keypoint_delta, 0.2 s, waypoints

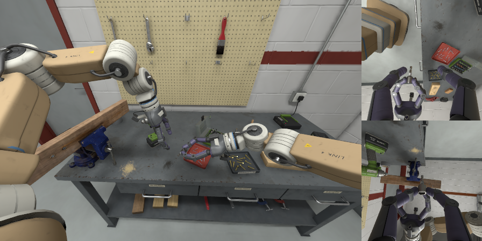R 16 349 328, -90 40 16, -16 3 -99, 11, tips 0 -13 145, 0 14 146. L -49 330 369, 32 95 0, 3 -1 100, 67, tips 0 43 146, 0 -40 147. Camera 627, 0 55 83, 100 0 0

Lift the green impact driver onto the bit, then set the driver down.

R496511440522449572516465600t500525487i500462476 L444496588464486561531505528t500510500i500489500
